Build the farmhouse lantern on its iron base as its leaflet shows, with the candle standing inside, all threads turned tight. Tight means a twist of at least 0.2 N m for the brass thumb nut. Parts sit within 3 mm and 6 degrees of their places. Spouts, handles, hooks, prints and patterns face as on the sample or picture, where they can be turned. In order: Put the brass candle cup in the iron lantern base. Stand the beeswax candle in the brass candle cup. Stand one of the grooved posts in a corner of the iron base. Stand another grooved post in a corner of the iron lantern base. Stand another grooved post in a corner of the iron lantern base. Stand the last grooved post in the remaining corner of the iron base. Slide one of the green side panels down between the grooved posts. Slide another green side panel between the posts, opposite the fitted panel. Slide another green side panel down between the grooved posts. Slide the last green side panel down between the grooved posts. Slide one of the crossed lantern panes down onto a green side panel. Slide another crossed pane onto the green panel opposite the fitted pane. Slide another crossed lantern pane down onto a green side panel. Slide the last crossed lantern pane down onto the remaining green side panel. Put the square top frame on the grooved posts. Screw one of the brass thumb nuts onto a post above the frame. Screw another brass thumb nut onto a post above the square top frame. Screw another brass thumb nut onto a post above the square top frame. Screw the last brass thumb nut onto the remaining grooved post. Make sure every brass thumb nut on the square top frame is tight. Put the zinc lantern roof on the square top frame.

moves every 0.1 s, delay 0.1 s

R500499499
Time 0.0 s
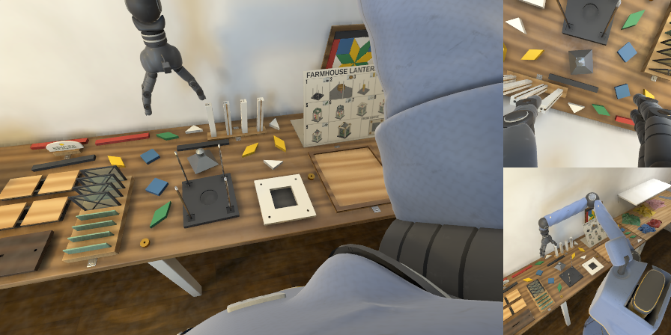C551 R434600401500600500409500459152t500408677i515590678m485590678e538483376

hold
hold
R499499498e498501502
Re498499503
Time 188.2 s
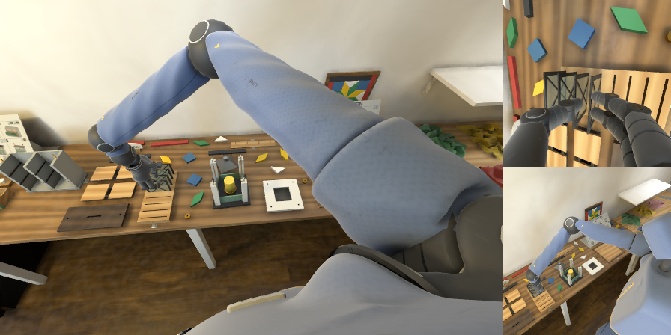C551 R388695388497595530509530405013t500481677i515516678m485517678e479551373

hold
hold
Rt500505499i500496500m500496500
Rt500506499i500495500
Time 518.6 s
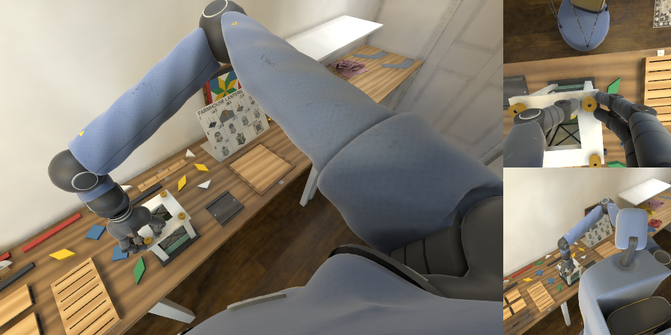C551 R413672310500600500419500442026t500475676i515524677m485523677e485542377

Ri500504501
R499494498i500500501
R499484499i500498500
R500479510500499500500
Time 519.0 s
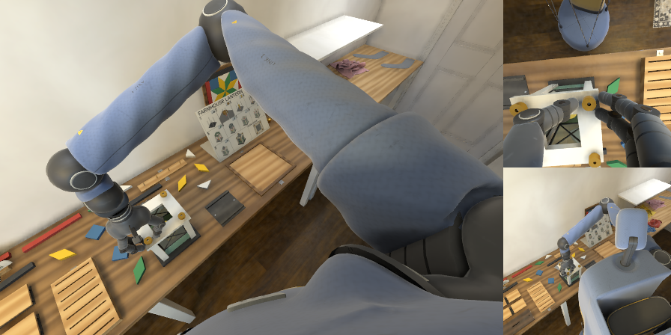C551 R413670310500600500419500442030t500474677i515528678m485525678e485541377

R500481529500496500500
R500486545500493500500i500499500e526484510
R501492553500491500500e527486510
R501496554500491500500e527491510
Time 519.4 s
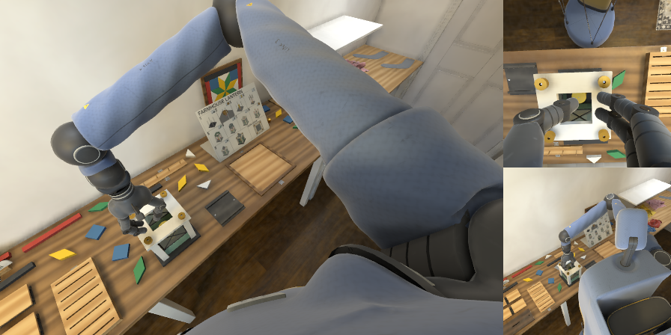C551 R413663325500600500424500436029t500474677i515526678m485525678e493534380

R500497553500492500500e523494508
R501498549501492500500
R500499545501493500500
R500504533501495500500
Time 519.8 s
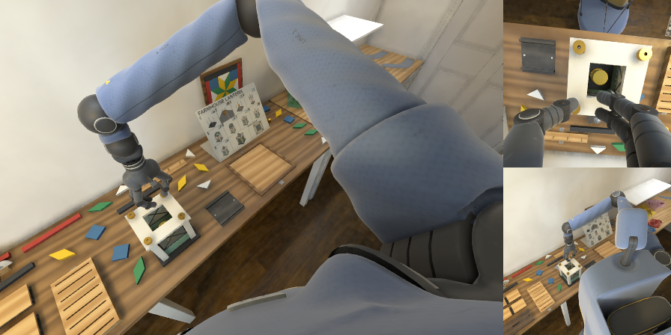C551 R414662348500600499433500426029t500474677i515525678m485525678e504530384

R500509520501497500500
R500509508501498500500
R499504501
hold
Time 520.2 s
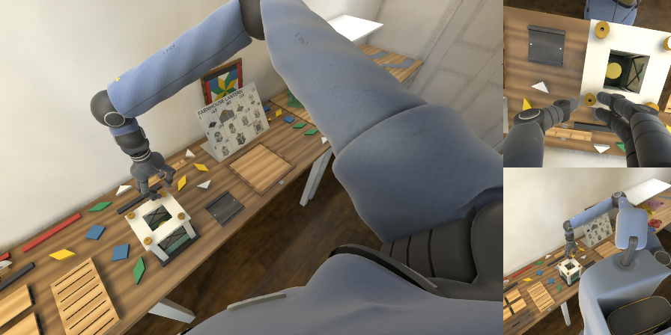C551 R414666356500600500436500423029t500474677i515525678m485525678e506532385

hold
R500499498
hold
hold
R499505498
